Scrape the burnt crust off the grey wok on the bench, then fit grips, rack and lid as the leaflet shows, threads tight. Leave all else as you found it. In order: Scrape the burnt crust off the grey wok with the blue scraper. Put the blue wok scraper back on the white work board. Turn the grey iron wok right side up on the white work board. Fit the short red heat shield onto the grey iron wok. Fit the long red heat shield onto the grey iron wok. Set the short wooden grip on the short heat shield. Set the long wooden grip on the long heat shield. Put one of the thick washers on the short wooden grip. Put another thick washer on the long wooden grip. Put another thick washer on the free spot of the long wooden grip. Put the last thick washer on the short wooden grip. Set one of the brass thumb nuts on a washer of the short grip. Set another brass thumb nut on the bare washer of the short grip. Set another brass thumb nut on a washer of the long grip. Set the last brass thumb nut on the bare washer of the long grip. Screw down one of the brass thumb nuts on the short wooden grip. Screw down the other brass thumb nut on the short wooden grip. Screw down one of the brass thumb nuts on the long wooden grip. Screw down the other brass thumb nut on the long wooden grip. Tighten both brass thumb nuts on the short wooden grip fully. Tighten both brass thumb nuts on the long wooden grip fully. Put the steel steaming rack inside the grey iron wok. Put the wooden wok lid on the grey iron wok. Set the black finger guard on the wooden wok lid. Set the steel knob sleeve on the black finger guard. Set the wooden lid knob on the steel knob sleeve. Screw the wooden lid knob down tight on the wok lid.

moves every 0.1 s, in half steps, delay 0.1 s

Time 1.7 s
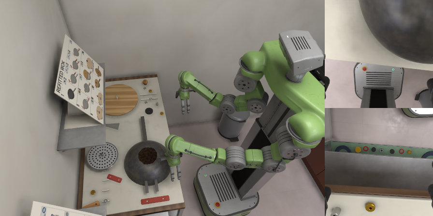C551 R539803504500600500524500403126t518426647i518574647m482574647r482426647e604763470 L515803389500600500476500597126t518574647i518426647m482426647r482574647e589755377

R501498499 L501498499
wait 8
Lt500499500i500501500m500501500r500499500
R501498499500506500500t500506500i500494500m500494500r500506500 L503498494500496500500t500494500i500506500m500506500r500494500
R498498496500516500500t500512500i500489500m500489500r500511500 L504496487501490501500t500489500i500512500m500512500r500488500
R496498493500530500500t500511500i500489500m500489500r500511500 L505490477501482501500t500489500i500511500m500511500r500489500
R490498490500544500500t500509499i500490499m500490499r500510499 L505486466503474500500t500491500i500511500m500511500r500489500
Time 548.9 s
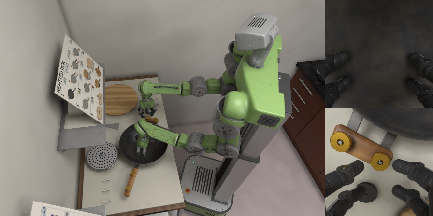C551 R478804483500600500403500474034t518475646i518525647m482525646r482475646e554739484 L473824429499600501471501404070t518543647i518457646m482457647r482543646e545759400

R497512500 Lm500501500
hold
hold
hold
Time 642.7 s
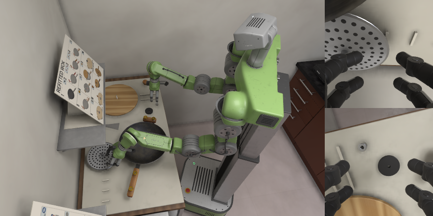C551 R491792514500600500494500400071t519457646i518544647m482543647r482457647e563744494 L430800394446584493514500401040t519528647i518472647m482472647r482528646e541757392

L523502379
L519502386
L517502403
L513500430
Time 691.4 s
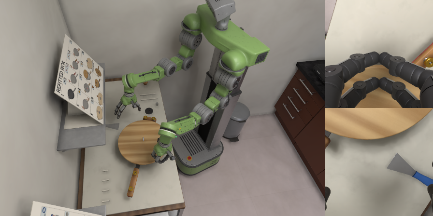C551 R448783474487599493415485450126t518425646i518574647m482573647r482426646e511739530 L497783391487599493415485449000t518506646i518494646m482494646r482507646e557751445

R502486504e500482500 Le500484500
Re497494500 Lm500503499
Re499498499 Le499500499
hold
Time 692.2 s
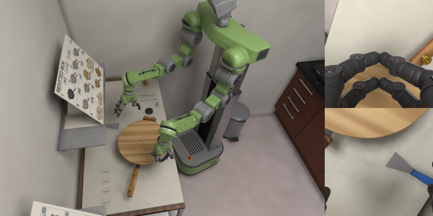C551 R448780474487599493415485450126t518425646i518574647m482573647r482426646e511737530 L498781391487599493415485450000t518506646i518494646m482494646r482507646e558749445

B504525487
R504500493500500500500 B506534481
B508543477
B509550474
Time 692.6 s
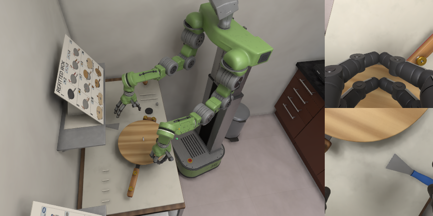C551 R449780470487599493413485453126t518425646i518574647m482573647r482426646e515737521 L495780386487599493413485453000t518506646i518494646m482494646r482507646e557749433

R501498499 B510555471
B511559468
B511561466
B511563466
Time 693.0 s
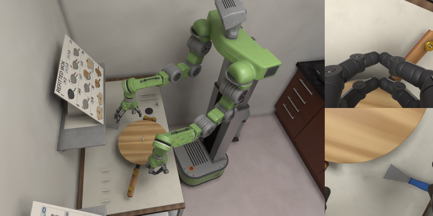C551 R450780460486599494410485460126t518425646i518574647m482573647r482426646e519737509 L490781372487599494410485460000t518506646i518494646m482494646r482507646e555749419

B511562466
B511561467
B511557469
Lr500496499 B510552472
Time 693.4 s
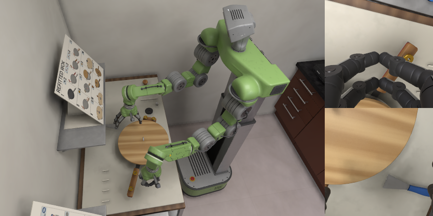C551 R450780447486599496406485470126t518425646i518574647m482573647r482426646e524737486 L480781356486599496406485470000t518506646i518494646m482494646r482507646e550749392

B508545476
Lm500504499 B506537480
B505529484
B503520489
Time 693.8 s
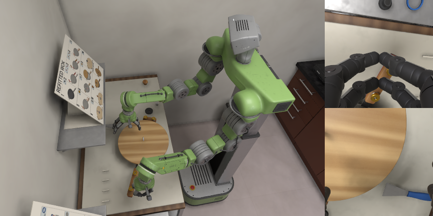C551 R449781439486599497404485475126t518425646i518574647m482573647r482426646e526737476 L474781346486599497404485475000t518506646i518494646m482494646r482507646e546748382

B501510495
hold
hold
hold
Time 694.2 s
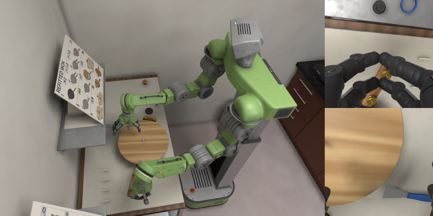C551 R449780437485599497404485477126t518425646i518574647m482573647r482426646e526737472 L472781344486599497404485477000t518506646i518494646m482494646r482507646e545749377

hold
hold
hold
hold
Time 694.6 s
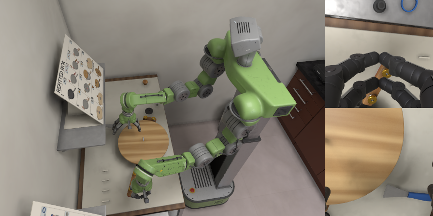C551 R449780438485599497404485477126t518425646i518574647m482573647r482426646e526737472 L472780344486599497404485477000t518506646i518494646m482494646r482507646e545749377

hold
hold
R506500511500502500500t500505501i500496500m500497500r500505501
R509504517501504499500t500510501i500491500m500491500r500511501
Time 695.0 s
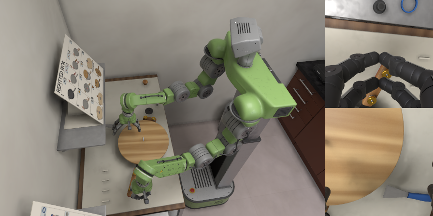C551 R449780437485599497404485477126t518426646i518574647m482573647r482426646e526737472 L472780344486599497404485477000t518506646i518494646m482494646r482507646e545749377

R515510531503508497500t500512500i500489499m500489499r500512500
R523516546506512497500t500509499i500489499m500490499r500511499
R529522560507514496500t500507499i500489499m500490499r500510499
R532526568508516494500t500505500i500488500m500488500r500512500
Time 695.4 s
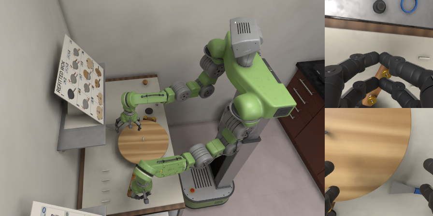C551 R453783444487599501402487483104t518440647i518559646m482560647r482441647e530739476 L472781344486599497404485477000t518506646i518494646m482494646r482507646e545749377

R533528573507518493500t500505500i500487500m500488500r500513500
R534528575507518493500t500506500i500487496m500488498r500513497
R533526573507518493500t500508500i500489494m500488494r500511494
R533526573508518494500t500509500m500494497r500506495
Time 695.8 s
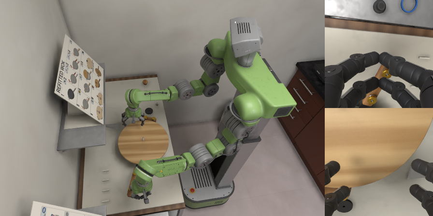C551 R458788457491599506401492493083t518446647i518545645m482547646r482455646e535741481 L472780344486599497404485477000t518506646i518494646m482494646r482507646e545749377

R533526573508518494500t500509498m500497496r500502496
R533528573508518494500t500509494
R533528573510520493500t500505500i500490498m500489496r500510498
R535528571510518493500t500501499i500500499m500500499r500499500
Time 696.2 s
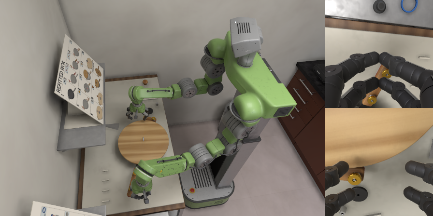C551 R464794472496599512400496506065t518458644i518539640m482539641r482461640e540743486 L472780344486599497404485477000t518506646i518494646m482494646r482507646e545749377

R533530570508518494500t500504499i500497500m500497500r500503500
R532532568508518494500t500502496i500505501m500505501r500495501
R532536568510518495500
R532540565510516495500r500497500 Lm500503499
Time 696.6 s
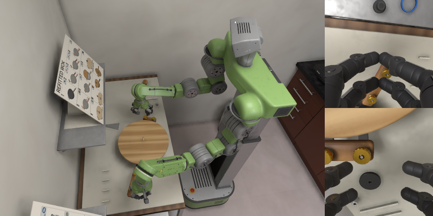C551 R472801488503598518402500520059t518462641i518537640m482537640r482463640e546749491 L472780344486599497404485477000t518506646i518494646m482494646r482507646e545749377

R530544564508516497500 Lm500503499
R529544563508516497500 Lm500503498r500497498
R529542560508514497500
R526540554508512497500
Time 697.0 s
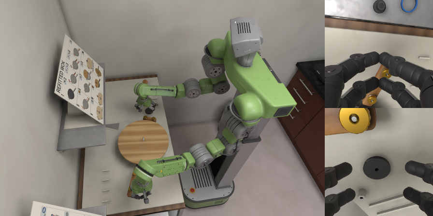C551 R477809500507597523405500530061t518461640i518539640m482539640r482461640e549752493 L472780344486599497404485477000t518506646i518494646m482494646r482507646e545749377

R520534543507510498500 Lr500497499
R517526532506508500500
R509516517
R506510508
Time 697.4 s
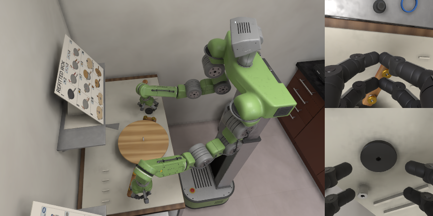C551 R481816510511596527407500538061t518461640i518539640m482539640r482461640e552756495 L472780344486599497404485477000t518506646i518494646m482494646r482507646e545749377

hold
hold
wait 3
R501498499
Lm500504499
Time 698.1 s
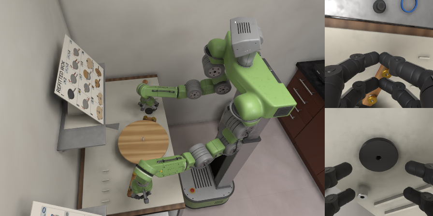C551 R481817510511596527407500538061t518461640i518539640m482539640r482461640e552756495 L472780344486599497404485477000t518506646i518494646m482494646r482507646e545749377

hold
hold
R504508504
R504518507
R506528511
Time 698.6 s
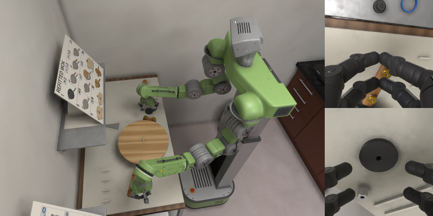C551 R481818510511596527407500538061t518461640i518539640m482539640r482461640e552757495 L472780344486599497404485477000t518506646i518494646m482494646r482507646e545749377

R505532513500500500500
R505530510
R504522504
R501512501
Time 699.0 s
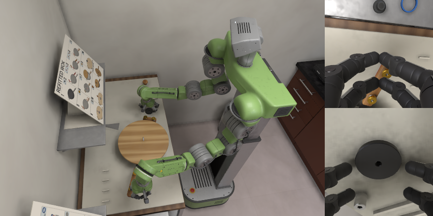C551 R482824512511596527407500538061t518461640i518539640m482539640r482461640e552759495 L472780344486599497404485477000t518506646i518494646m482494646r482507646e545749377

R501508501
hold
R503508500t500502497i500498496m500497496r500503496
R504510501t500505492i500496493m500495493r500505493
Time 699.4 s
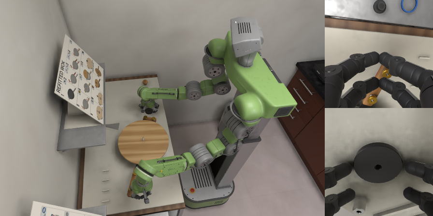C551 R482825512511596527407500538061t518461640i518539640m482539640r482461640e552759495 L472780344486599497404485477000t518506646i518494646m482494646r482507646e545749377

R503510503t500505493i500495493r500505493
R502508504i500495494m500496494r500504494
R501504501t500502500i500498499m500498499r500501499
Rt500502505i500495500m500496500r500504500
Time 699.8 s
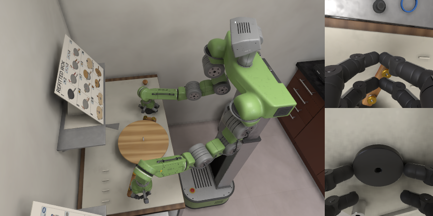C551 R482827513511596527407500538053t518465633i518534632m482533633r482468632e552760495 L472781344486599497404485477000t518506646i518494646m482494646r482507646e545749377

R504504501i500495501m500496501r500504501
Rt500505501i500493497m500495497r500506497
Rt500506497i500493496m500495496r500505497
R500508503t500507495i500492497m500495497r500505498
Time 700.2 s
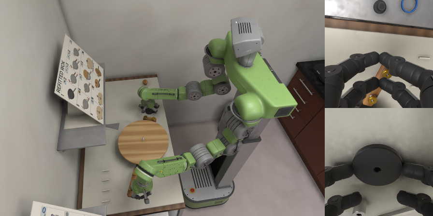C551 R482826512511596526407500538051t518465635i518532632m482527631r482473630e552760495 L472780344486599497404485477000t518506646i518494646m482494646r482507646e545749377

R500506503i500493498r500503499
hold
hold
hold
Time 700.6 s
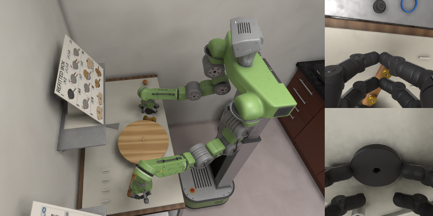C551 R482827513511596527407500538049t518465632i518530630m482524629r482476629e552760495 L472780344486599497404485477000t518506646i518494646m482494646r482507646e545749377

R501500501
R501492501
R500482497
R500464489500498500500e497496497
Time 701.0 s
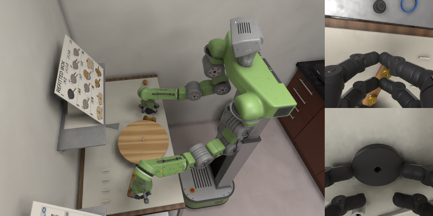C551 R482826513511596527407500538049t518466632i518531631m482524629r482476629e552760495 L472780344486599497404485477000t518506646i518494646m482494646r482507646e545749377

R497446480500496500500
R493426466500492500500t500507498i500491497m500498499r500502499
R490412455499488499500t500507497i500489497m500496499r500504499
R487412441499482499500t500508496i500488496m500496499r500504499
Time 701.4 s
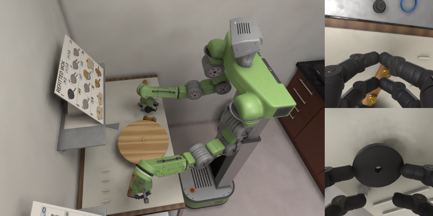C551 R480812506509596527405500532049t518467632i518532632m482522628r482478628e552755494 L472780344486599497404485477000t518506646i518494646m482494646r482507646e545749377

R482420428499478499500i500486496m500496499r500504499 Lr500496499
R479436414500474500500t501508497i500485495r500503499 Lt500498499
R476452403500472500500t501509497i500484494m500497499r500503499
R474468390499468499500i500483494m500497499r500503499
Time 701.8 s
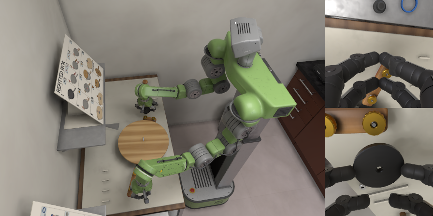C551 R477799492505596529402500518048t518468631i518532632m482518628r482482627e549751491 L472780344486599497404485477000t518507646i518494646m482494646r482507646e545749377

R472474386499466499500
R474476385500466500500t500510496i500482493
R472476386499466501500
R471478385499466501500
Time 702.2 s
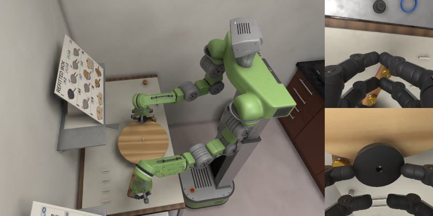C551 R471794468499595530400500494048t519468631i518532632m482516627r482484627e542747482 L472780344486599497404485477000t518507646i518494646m482494646r482507646e545749377

R472478386499466501500
R474480393499468501500t499509497i500483494m500501500r500499500
R477482405499470501500
R481488427499476501500
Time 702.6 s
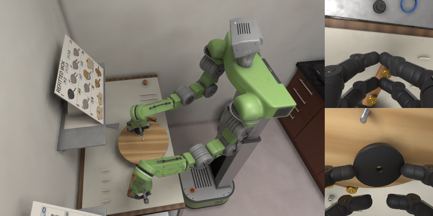C551 R464790443491595529405500469048t518468631i518532632m482517627r482484627e533742468 L472781344486599497404485477000t518507646i518494646m482494646r482507646e545749377

R487494449499484501500
R494498475497492500500i500482493m500499500r500501500
R498500493
R503502503499498501500
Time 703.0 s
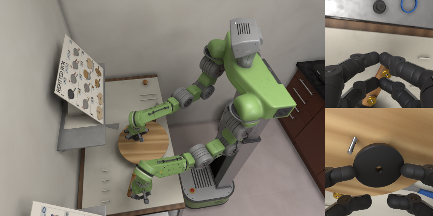C551 R462789435489596527408500462048t518468631i518532632m482516627r482484627e531741464 L472781344486599497404485477000t518507646i518494646m482494646r482507646e545749377

R503500503
hold
hold
hold
hold
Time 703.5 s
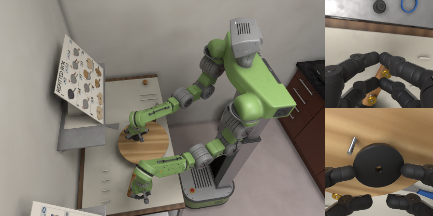C551 R462789435488596527408500461048t518468631i518532632m482516627r482484627e531741464 L472781344486599497404485477000t518507646i518494646m482494646r482507646e545749377

hold
R503498506
hold
hold
hold
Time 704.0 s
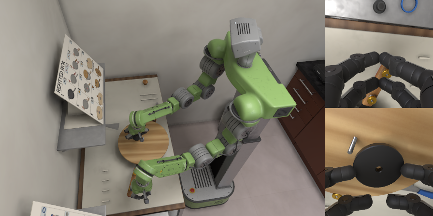C551 R463789436488596527408500461048t518468631i518532632m482516627r482484627e531742464 L472780344486599497404485477000t518507646i518494646m482494646r482507646e545749377

R501500501496500499500
R500500503490500496500
R502500504484500493500
R503498506478500491500 Lm500503498
R502498504480500492500 Lr500497498
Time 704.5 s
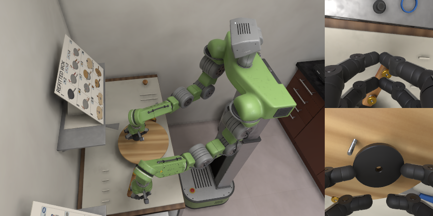C551 R462789436491597521408500461048t518468631i518532632m482516627r482484627e531741466 L472781344486599497404485477000t518507646i518494646m482494646r482507646e545749377

R502500504486500495500
hold
hold
hold
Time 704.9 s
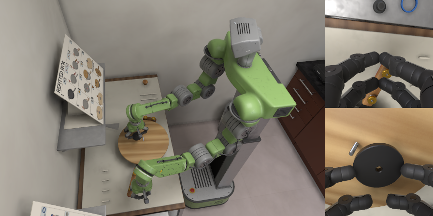C551 R463790436495599511408500461048t518468631i518532632m482516627r482484627e531741469 L472780344486599497404485477000t518507646i518494646m482494646r482507645e545749377

R507500504
R514502505
R530504506
R540506507
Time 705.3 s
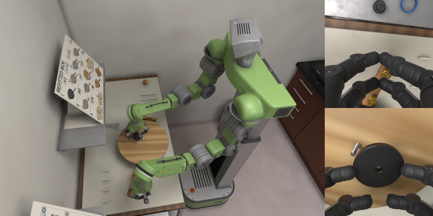C551 R464790436495599512408500461048t518468631i518532632m482516627r482484627e532742469 L472781344486599497404485477000t518507646i518494646m482494646r482507645e545749377

R540510507
R531510505
R519508504
R509506503
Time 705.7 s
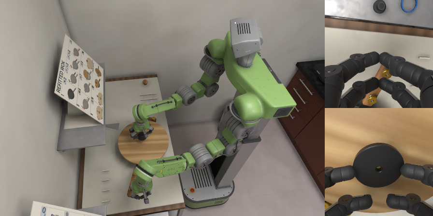C551 R471792437494599511408499461048t518468631i518532632m482516627r482484627e538744472 L472780344486599497404485477000t518507646i518494646m482494646r482507645e545749377

hold
hold
hold
hold
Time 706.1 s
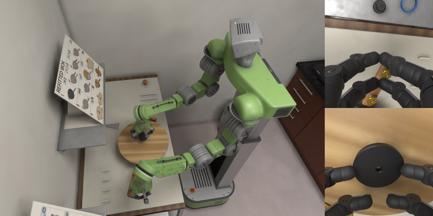C551 R472793437495599512408500461048t518468631i518532632m482516627r482484627e538744472 L472780344486599497404485477000t518507646i518494646m482494646r482507645e545749377

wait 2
R503500503
hold
R503504503 Lt500497499
R503508503
R502514504
R502516504
